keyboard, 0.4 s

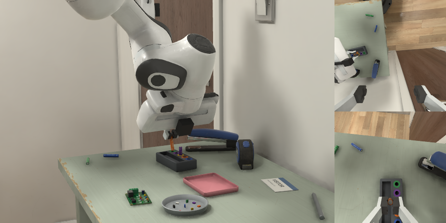R 2 338 1363, -25 84 48, 89 0 46, 8. L -76 98 1551, 0 100 0, -27 0 96, 80. Camera 1217, -1 20 98, 100 3 0

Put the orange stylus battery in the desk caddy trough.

R> a6 f3 s1 k13 l7 x8
